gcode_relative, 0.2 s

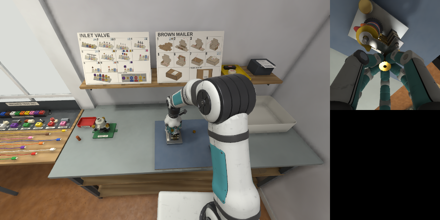R 548 150 145, 0 0 -100, -96 29 0, 17, tips 0 -17 147, 15 -6 146, 9 13 147, -9 13 147, -15 -5 147. Base. Camera 24 190 857, 71 1 -71, 2 -100 0

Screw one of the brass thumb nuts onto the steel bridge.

G91 G1 X0.0 Y0.0 Z0.0 A0.0 B0.0 C-21.7 S1.8
